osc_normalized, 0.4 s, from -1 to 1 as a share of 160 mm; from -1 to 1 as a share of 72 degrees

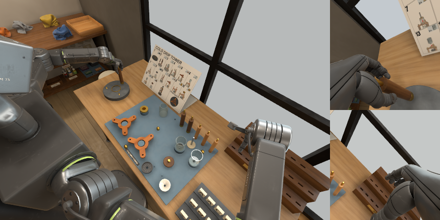R 519 -442 335, 0 0 -100, 100 0 0, 81, tips 13 -10 103, 18 89 104, 3 90 105, -11 90 102, -24 88 86. L 588 415 150, -1 -1 -100, -91 -41 1, 29, tips 13 -18 105, 20 -60 105, 5 -61 105, -8 -34 52, -18 -33 47. Base. Camera 126 -377 820, 48 39 -78, 65 -76 3

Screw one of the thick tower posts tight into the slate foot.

[0.000, 0.000, 0.000, 0.000, 0.000, 0.000, -1.00, 0.000, 0.000, 0.000, 0.000, 0.000, 0.000, 0.000, 0.000, 0.000, 0.000, 0.000, 0.000, 0.000, 0.000, 0.000, 0.021, -0.034, -0.010, -0.010, -0.008, 0.398, 0.29, 0.000, 0.000, 0.000, 0.000, 0.000, 0.000, 0.000, 0.000, 0.000, 0.000, 0.000, 0.000, 0.000, 0.000, 0.000, 0.000, 0.000, 0.000]
